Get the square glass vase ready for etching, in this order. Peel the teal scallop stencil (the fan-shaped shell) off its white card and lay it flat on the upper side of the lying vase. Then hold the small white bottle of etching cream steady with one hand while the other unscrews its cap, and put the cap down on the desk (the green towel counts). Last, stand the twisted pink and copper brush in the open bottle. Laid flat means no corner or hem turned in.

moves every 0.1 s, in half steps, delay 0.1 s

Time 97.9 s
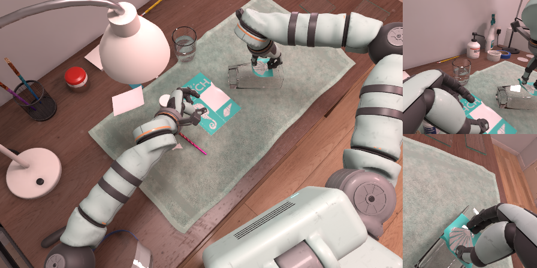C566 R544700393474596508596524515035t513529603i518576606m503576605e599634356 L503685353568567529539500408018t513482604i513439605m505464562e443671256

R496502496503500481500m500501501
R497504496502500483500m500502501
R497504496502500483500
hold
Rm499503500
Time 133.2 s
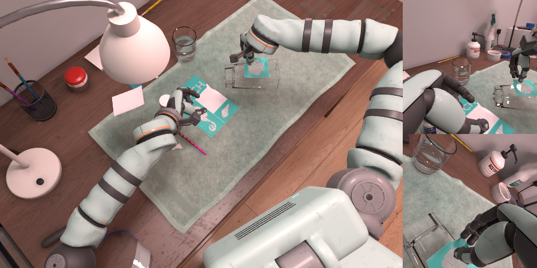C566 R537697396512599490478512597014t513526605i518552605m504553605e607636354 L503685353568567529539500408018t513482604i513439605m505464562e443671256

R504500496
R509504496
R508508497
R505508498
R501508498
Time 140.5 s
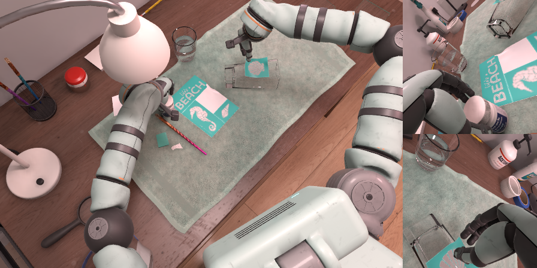C566 R536696397516596475480528594014t513526605i518552605m503553605e602636355 L480706366500600500474500403047t513490605i518430605m503431605e461665271

Li500505500m500505500
Lt500495500i500505500m500505500
Lt500496500i500505500m500505500
Lt500496500i500505500m500505500
Lt500501500i500500499m500505500
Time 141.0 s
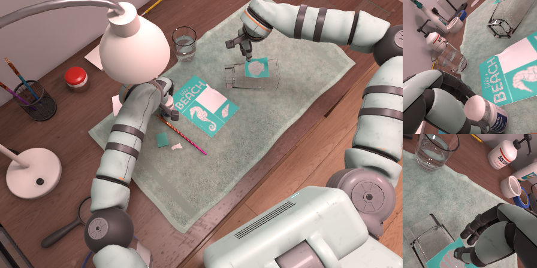C566 R536696397516596475480528594014t513526605i518552605m503553605e602636355 L480706366500600500474500403035t513485605i518437605m503438605e461665271

Lt500495499i500503499m500501499
Lt501487498i500507499m500502499
Lt502478495i500512498m500504498
Lt502479494i499513497m500506498
Lt501479494i499515496m500508498
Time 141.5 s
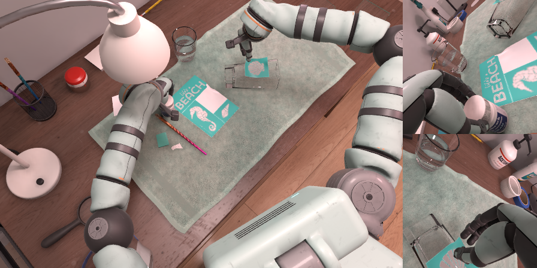C566 R536696397516596475480528594014t513526605i518552605m503553605e602636355 L480706366500600500474500403032t513483605i518438605m503439605e461665271

Lt501480495
hold
Lm501507498
hold
hold
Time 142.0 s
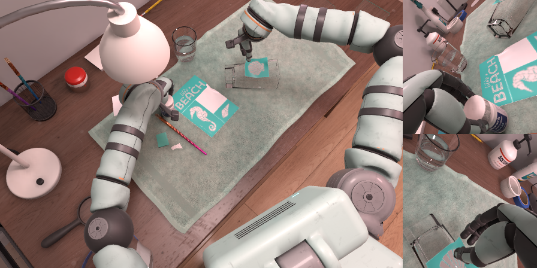C566 R536696397516596475480528594014t513526605i518552605m503553605e602636355 L480706366500600500474500403031t513483604i517439605m503440605e461665271

R499488497 L501488494
R502470496502500501500e497490501 L503470495e524492501
R503452495e501478498 L503452495501500503500e545482500
R504446493e496470498 L504444493e554468500
R503452495e491474500 L502450492e555464503
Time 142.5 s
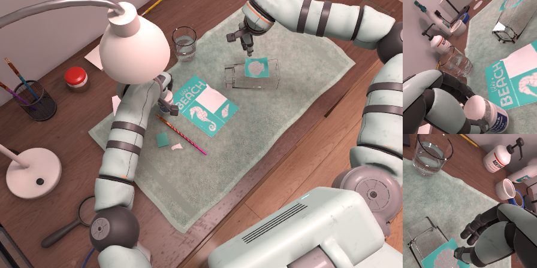C566 R536689397515596476480527594014t513526605i518552605m503553605e603633355 L480698366499600501474500403031t513483604i518439605m503440605e465662270

R498462499e488476501 L498462495500498500500e556460504
R496476500e487476500 L497478496e563450505
R497494501 L499496497498500499500e555458506
R499502497500500500500 L503504495e528484507
R499500497 Le507500504
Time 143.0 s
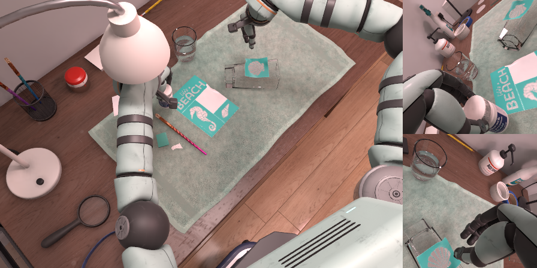C566 R536682397516596476480527594014t513526605i518552605m503553605e602625354 L480692365500600499475499403031t513483604i518439605m503440605e479651271

hold
hold
hold
hold
hold
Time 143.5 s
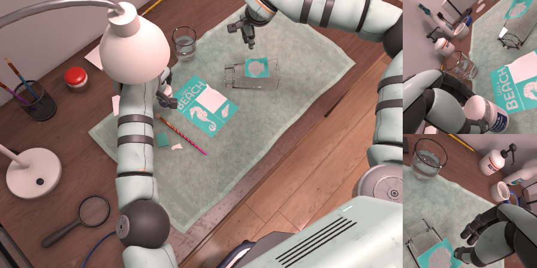C566 R536682397516596476480527594014t513526605i518552605m503553605e602626354 L480692366500600500475499403031t513483604i518439605m503440605e480652271

hold
R492498480497500510500t500499500i500502500m500501500 L505494478501510498500
R485500463494498521500t500493500i500507500m500507500 L510492458501524498500e453542474
R480500454495496529500t500487500i500513500m500512500 L514492446500532500500e451542469
R477500448493496532500t500483500i500516500m500517500 L514492440500534500500e461540471
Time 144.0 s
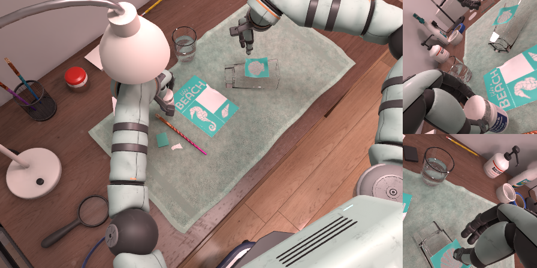C566 R533683393506596473476527593021t513523605i518556605m503556605e605626353 L481692361500600500464500407031t513483604i518439605m503440605e474657268

R476502445491496536500t500482500i500518500m500518500 L517494439501536498500e470536471
R476504445491496536500t500481500i500518500m500518500 L516494441500538500500e477528475
R477504444491494536500t500481499i500518500m500518500 L514492440498540499500
R476504445491494536500t500485498i500514499m500515500 L514494440499538497500
R473504446491496536500 L516494441499538497500
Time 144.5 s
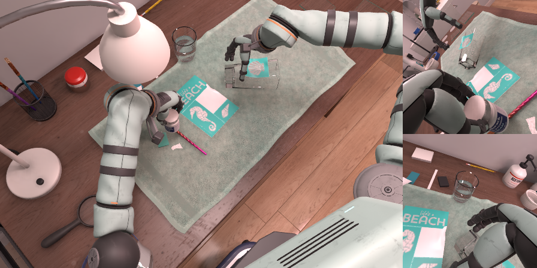C566 R525685378476591466463524590076t513495605i518584605m503583606e615627350 L485691345500600501434500425031t513483604i518439605m503440605e464667260

R474506444491496536500 L514492442498538499500e479508483
R476506445491496536500 L514492445500536500500e473498482
R476506445491496536500 L514494446500534500500
R474506444491494536500 L511494456498528499500
R473508446492494534500 L509496469498520499500
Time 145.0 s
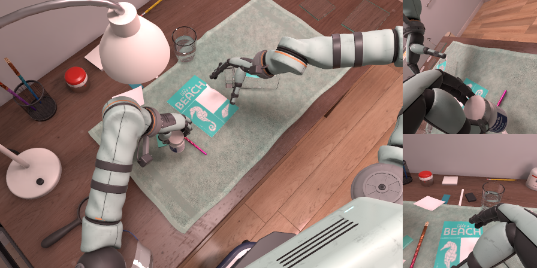C566 R517687363449575458453517586081t513489603i518587605m503590606e620628347 L489691331500600501413500451031t513483604i518439605m503440605e458671254

R473508446492496534500 L505496482498512499500
R472508444491496536500
R473510442489494535500e507590504
R472510444489494535500e513622496
R474514453487496534500e510634485
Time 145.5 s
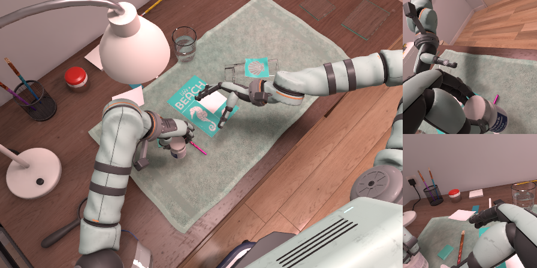C566 R508689348431551449444507582081t513489603i518587605m503590606e622641348 L490691328500600500409500457031t513483604i518439605m503440605e457671253

R475518461485496535500e502636474
R475524465484496532500e493624470 L500496496
R474528467481494529500e481604470
R474530471479492528500
R476528477480494526500
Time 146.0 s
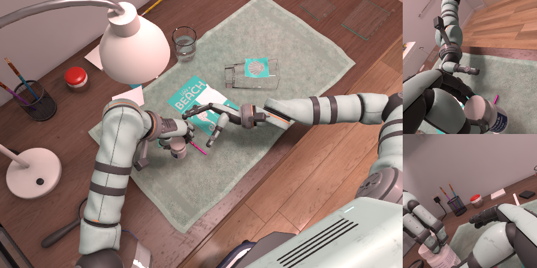C566 R501695338423519439438501579081t513489603i518587605m503590606e622675341 L490691328500600500409500457031t513483604i518439605m503440605e457671253

R479524480485496521500
R484518483487496516500 L502496496
R492508489
hold
R501498498500500500500
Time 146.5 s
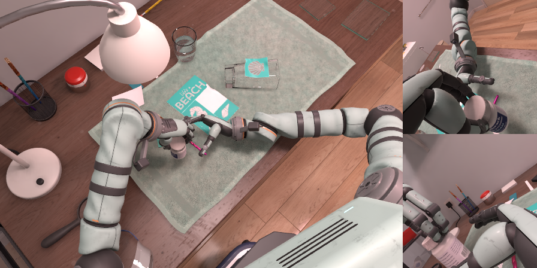C566 R496700334424500435435501576081t513489603i518587605m503590606e616686338 L490691328500600500410500457031t513483604i518439605m503440605e457671253

hold
hold
R486494484t500503501i500497501m500497500
R471494470t500505501i500495500m500495499
R463494463i500496500
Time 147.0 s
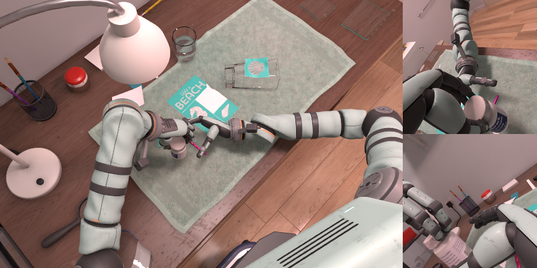C566 R494700332424500435435501576081t513490604i518586605m503588606e615687338 L490691328500600500410500457031t513483604i518439605m503440605e457671253

R461494462t500505501i500498500m500495500
R463496463t500506500i500501499m500494500
R464496464i500503498m500494500
R471496470t500504500i500508498m500495500
R479496478t500505500m500494500
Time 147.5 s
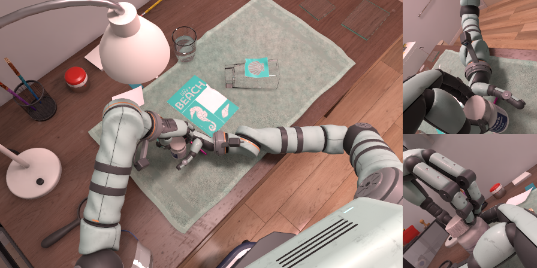C566 R484700323424500435435501576068t513499604i518579607m503580605e606698332 L490691328500600500409500457031t513483604i518439605m503440605e457671253

R490496488t500505500m500495500
Rt500505500m500495500
Rt500505500m500495500
Rt500505500m500495500
Rt500504500m500495500
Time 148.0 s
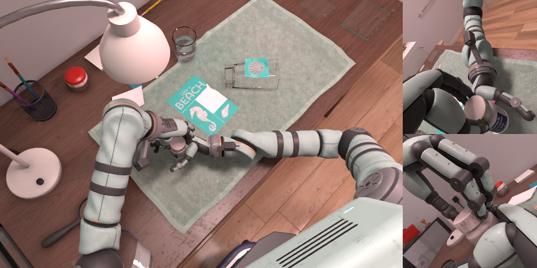C566 R482700321424500435435501576062t513506605i518587605m504572605e603701330 L490691328500600500410500457031t513483604i518439605m503440605e457671253

Rt500504500m500495500
Rt500504500m500495500
Rt500504500m500495500
Rt500504500m500495500
Rt500503500m500495500
